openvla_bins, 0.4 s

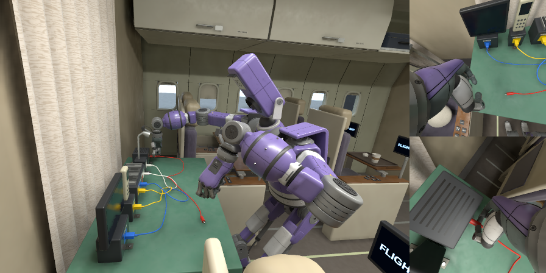R -320 136 1329, 0 95 -31, -13 31 94, 0, tips 17 37 105, 19 57 108, 6 45 63, -10 43 56. L 26 185 696, 11 80 60, 77 -45 46, 13, tips 17 -27 106, 17 -67 108, 7 -44 74, -10 -40 66. Base. Camera 569, 6 -96 -29

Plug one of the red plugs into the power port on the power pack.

123 128 126 128 128 128 0 128 128 128 128 128 128 128 128 128 128 128 128 128 128 128 128 128 128 34 128 128 128 128 128 128 128 128 128 128 128 128 128 128 128
